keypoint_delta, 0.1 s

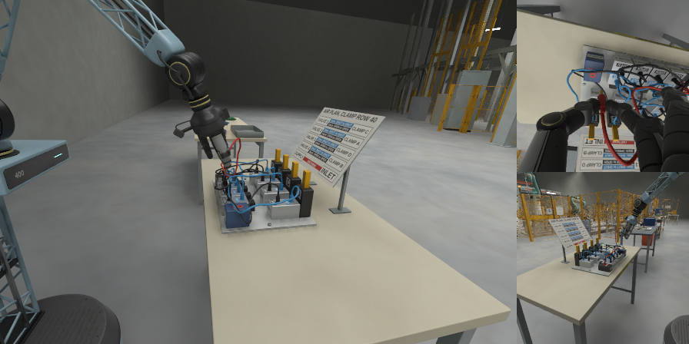R -95 214 726, 35 92 20, -39 -5 92, 5, tips 0 -16 175, 30 102 174, 0 13 178, -30 98 175. Base. Camera 1309, 2 32 95, 100 -5 0

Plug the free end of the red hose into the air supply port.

R531525487504493522506492511t500531483i500500500m500453468r500500500 B500500500
